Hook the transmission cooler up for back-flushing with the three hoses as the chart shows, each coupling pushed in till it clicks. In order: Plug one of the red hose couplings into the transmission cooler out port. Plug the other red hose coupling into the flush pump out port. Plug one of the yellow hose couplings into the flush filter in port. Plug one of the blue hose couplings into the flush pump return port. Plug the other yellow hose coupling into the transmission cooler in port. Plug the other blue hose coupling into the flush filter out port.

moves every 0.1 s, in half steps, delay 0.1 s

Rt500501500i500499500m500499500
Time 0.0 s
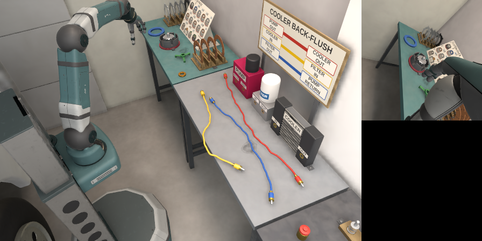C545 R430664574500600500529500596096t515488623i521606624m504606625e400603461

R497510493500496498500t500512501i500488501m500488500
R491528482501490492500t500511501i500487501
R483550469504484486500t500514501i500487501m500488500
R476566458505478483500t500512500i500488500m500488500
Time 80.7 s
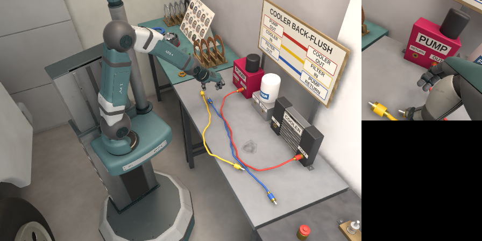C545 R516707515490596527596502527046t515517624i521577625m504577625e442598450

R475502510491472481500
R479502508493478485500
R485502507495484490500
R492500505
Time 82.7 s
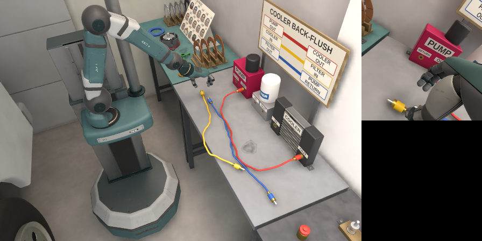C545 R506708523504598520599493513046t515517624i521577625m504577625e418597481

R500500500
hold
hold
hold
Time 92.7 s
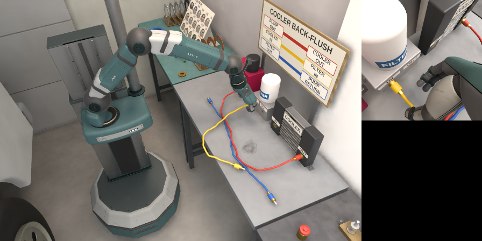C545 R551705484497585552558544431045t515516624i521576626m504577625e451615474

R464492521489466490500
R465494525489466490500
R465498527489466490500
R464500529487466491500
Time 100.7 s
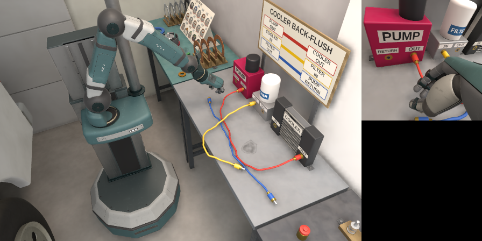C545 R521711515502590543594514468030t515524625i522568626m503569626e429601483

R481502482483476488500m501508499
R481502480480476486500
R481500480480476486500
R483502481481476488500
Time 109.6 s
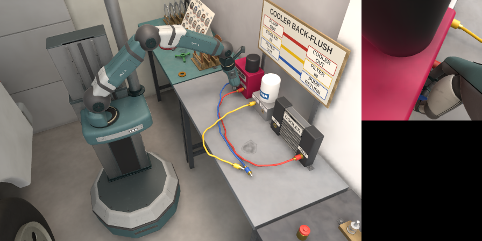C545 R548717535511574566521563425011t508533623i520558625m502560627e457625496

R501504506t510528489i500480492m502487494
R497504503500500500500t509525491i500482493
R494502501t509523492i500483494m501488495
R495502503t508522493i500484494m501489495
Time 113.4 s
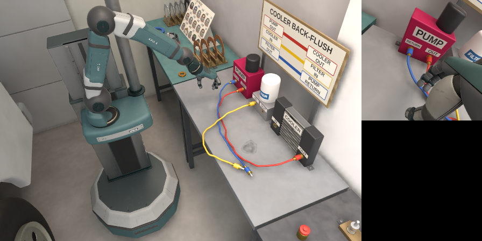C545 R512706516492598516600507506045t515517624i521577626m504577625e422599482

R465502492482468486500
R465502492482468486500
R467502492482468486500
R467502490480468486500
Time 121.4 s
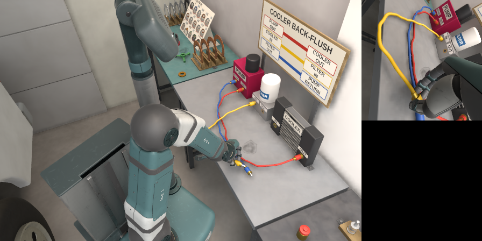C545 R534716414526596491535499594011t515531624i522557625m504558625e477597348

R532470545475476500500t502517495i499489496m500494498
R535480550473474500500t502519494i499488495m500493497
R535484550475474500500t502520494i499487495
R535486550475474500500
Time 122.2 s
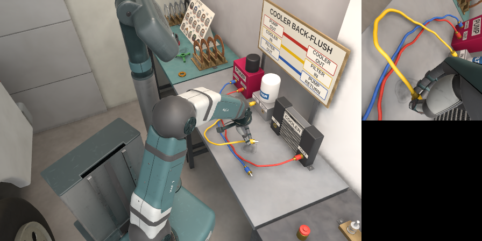C545 R548709434534589470498533594011t515531625i521556626m504557625e488605364

R534496554479472503500
R535498552479472503500
R536502548478470505500
R535508544480470505500
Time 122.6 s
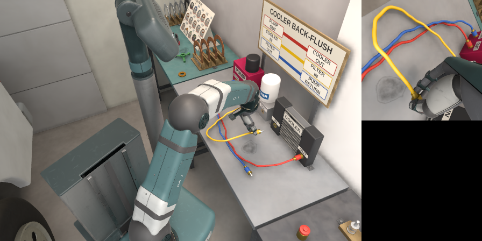C545 R556709444538585463478547586011t515531625i521556626m504557625e496615375

R534518539480470505500
R530528530482470506500
R527536523482472508500
R523534514486478507500
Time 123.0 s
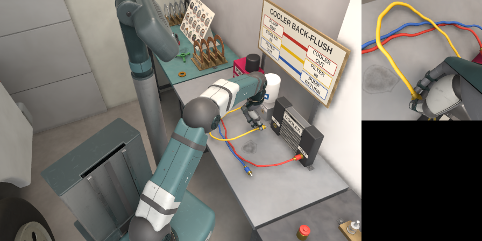C545 R562714451542582460458556572011t515531625i521556626m504557625e504628385

R517528506491484504500
R508516502t502518495i499488496
Rt502515496i499490497m501494498
R500500500500500500500
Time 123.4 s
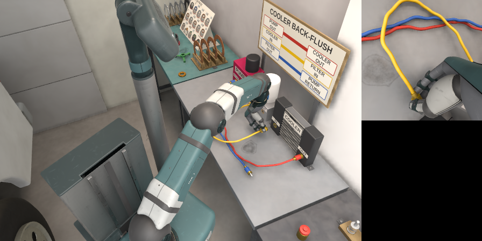C545 R564718452543581460452558566011t515531625i521556626m504557625e506634388

Rt502516495i499489496
hold
R500498500
R506496501502502499500
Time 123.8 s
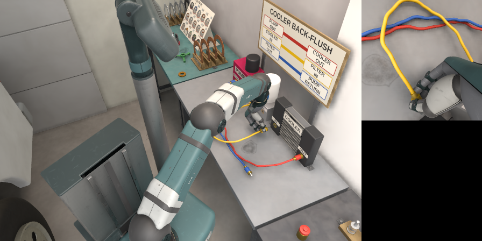C545 R564718452543581460452558566011t515531625i522556626m505557626e506634388

R513494505503504497500
R517494506505506497500
R517496506505506497500
R517496504
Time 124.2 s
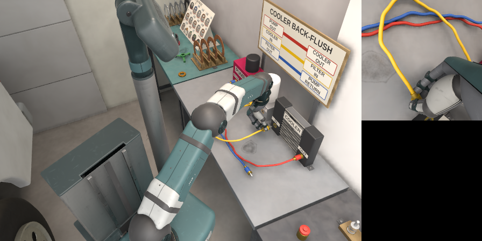C545 R567717453543581461456557569011t515531625i522556626m505557626e507635388

R516498504500504498500
R515500506500502500500
R513500505500502500500
R511498505
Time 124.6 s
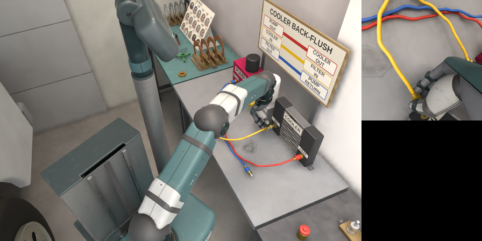C545 R571717454543581460457557570011t515531625i522556626m505557626e509638389

R510498502
R508498502t501517495m500493497
Rt502519494i499487495m500492497
Rt502521493i498486494
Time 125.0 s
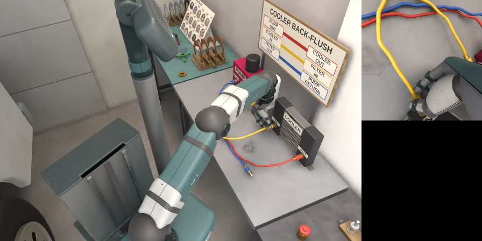C545 R572717454543581460457557570011t515531625i522556626m504557626e510640389

Rm500492496
Rt502525491i498483493m500490496
R502502499t504535485i498477489m501487494
R504502499t505536483i499476488m501486493
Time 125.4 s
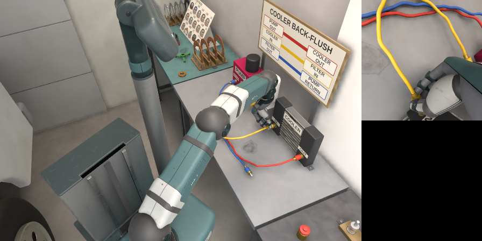C545 R572717454543581460457557570010t515531625i522556626m504557626e510640389

R508502500500502500500t505537483
R510504500t504534486i497478490m500487494
R518502502502502499500t504536483i498475488m500486493
R526502504
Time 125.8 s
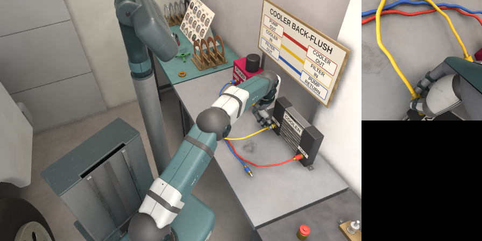C545 R573717455542581460458557571010t516532625i521557626m504557626e511642390

R530502505503502497500
R528504505
R528504505
R526504504502502499500
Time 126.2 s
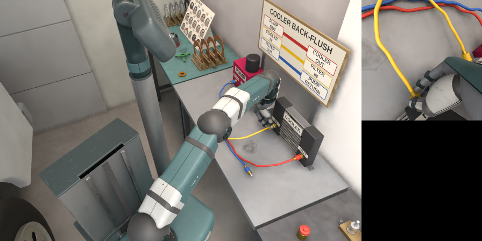C545 R574717455543581460458557571009t519533624i524557627m502556625e512645391

hold
hold
R515504499502500499500t501534485i495475488
R503504497t500531487i495477490m503488495
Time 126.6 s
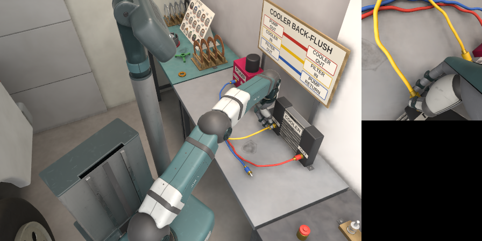C545 R574717455542581460459557571009t519533624i524557627m502556625e512644391

R497502495500500500500t500528489i496479491m503489496
R493502494t500527490m502490496
R493502494t500526490i496481492
R499500496500500500500i499481492
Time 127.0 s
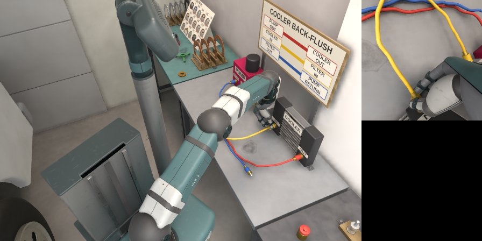C545 R573717455542581460458557571010t515532625i521556626m503557626e511642390

R499500498t503525491
Ri496483493
Rt502524491m502490496
R499502498t501516495i498492496m501498498
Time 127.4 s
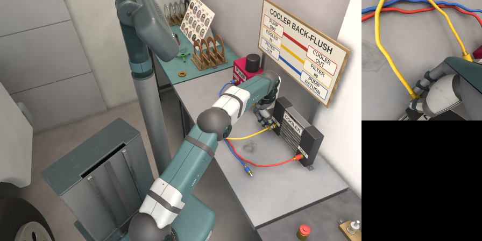C545 R573717455543581460458557571010t515532625i522556626m503556626e511641390

R500502498t501499499i500509500m501510500
R502502499t500487499i500517500m500517500
R502498500t500484499i499520499m500515499
R492484506500498500500t500484500m500513499
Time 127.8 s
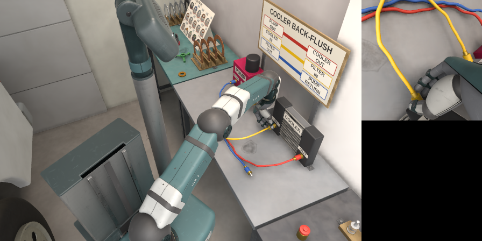C545 R574717455542581460458557571033t515523624i522570626m504570626e511642390

R479468509t500493500i500507499
R461454507505504497500i500502500
R451448500509512496500t500501500
R447452483514520495500
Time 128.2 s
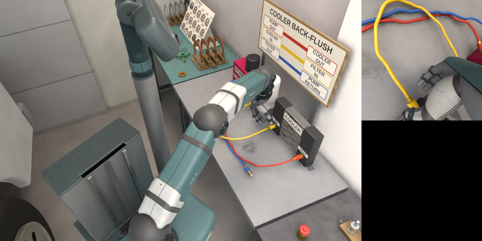C545 R568711456543582461460556573047t515516624i521577625m504577625e508638389

R451464463518528494500
R460478447520532495500
R464488436519532497500
R470496431517532498500
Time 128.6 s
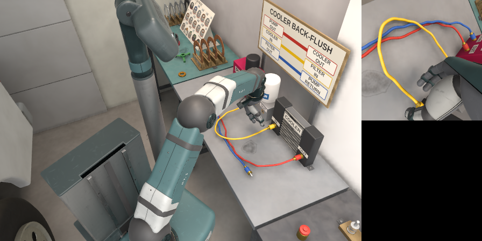C545 R559704448539585464477547585046t515517624i521577625m504577625e499619379

R474498430517532498500
R476500430519532498500
R476500430519532498500
R476500430518532500500
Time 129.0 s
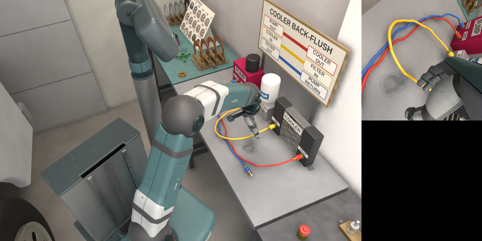C545 R553704432532589468502533594046t515517624i521577625m504577625e489605363

R476500430518532500500
R476500430518532500500
R478502431519532498500
R478502431521532499500
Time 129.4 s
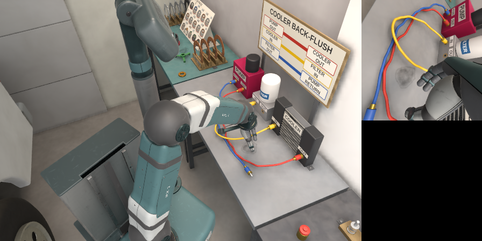C545 R548704419525593474524520595046t515517624i521577625m504577625e481598351

R478502431521530499500
R478502433518530500500
R479502433518530500500
R479502433520530501500
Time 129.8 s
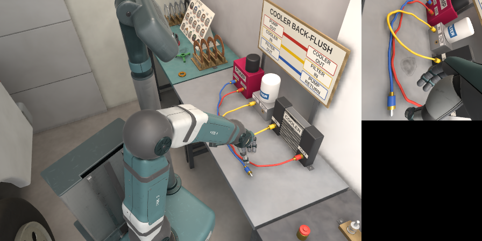C545 R543705405521596483544506590046t515517624i521577625m504577625e473595341

R480502437518528500500
R485502451515522499500
R490502465510516500500
R497500481
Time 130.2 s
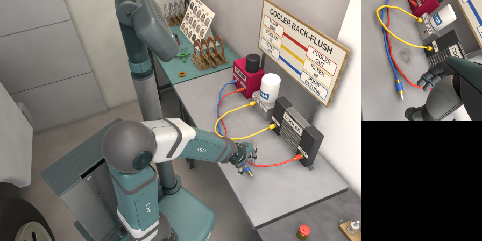C545 R539705396519598491557497582046t515517624i521577625m504577625e467594335

R500500492502504500500
hold
hold
hold
B498500493
